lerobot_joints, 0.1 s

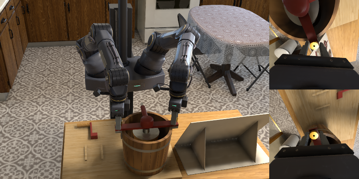R joints -24 64 -28 42 5 80 109, 646 -87 240, 0 0 -100, -98 17 0, 38. L joints 1 60 26 47 -42 84 -93, 644 153 242, 0 0 -100, -91 41 0, 38. Torso joints 590. Base. Camera 1669 -175 1045, -84 13 -53, 14 99 2
{"right_j1.pos": -23.7, "right_j2.pos": 64.4, "right_j3.pos": -27.5, "right_j4.pos": 42.4, "right_j5.pos": 5.0, "right_j6.pos": 79.8, "right_j7.pos": 109.1, "right_grip.pos": 35, "left_j1.pos": 1.0, "left_j2.pos": 59.6, "left_j3.pos": 25.7, "left_j4.pos": 46.9, "left_j5.pos": -41.5, "left_j6.pos": 83.9, "left_j7.pos": -93.1, "left_grip.pos": 35, "t1.pos": 590.4, "forward.pos": 0.0, "left.pos": 0.0, "turn_left.pos": 0.0}

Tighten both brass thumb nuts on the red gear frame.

{"right_j1.pos": -22.0, "right_j2.pos": 63.8, "right_j3.pos": -22.3, "right_j4.pos": 42.1, "right_j5.pos": 0.2, "right_j6.pos": 79.9, "right_j7.pos": 80.4, "right_grip.pos": 35, "left_j1.pos": -0.8, "left_j2.pos": 59.0, "left_j3.pos": 20.7, "left_j4.pos": 46.9, "left_j5.pos": -37.3, "left_j6.pos": 82.7, "left_j7.pos": -64.0, "left_grip.pos": 35, "t1.pos": 590.4, "forward.pos": 0.1, "left.pos": 0.2, "turn_left.pos": 0.0}
